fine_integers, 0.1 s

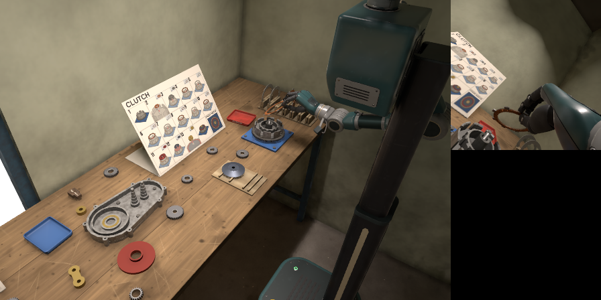R 362 -258 170, 86 -11 -50, 50 7 86, 0, tips 15 39 124, 24 52 125, 6 52 125, -10 42 56, -22 42 51. Base. Camera -135 881 861, 45 -65 -61, -81 -58 2
36220,-25828,16951,15402,15567,7760,0,1483,3869,12383,2410,5153,12523,593,5241,12504,-1040,4224,5596,-2195,4181,5070,0,0,0

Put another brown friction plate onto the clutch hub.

36236,-24948,15994,14433,14539,9416,0,1632,5141,11888,2221,4505,12245,548,4769,12176,-1061,4246,5573,-2157,4180,5064,-5,-3,0
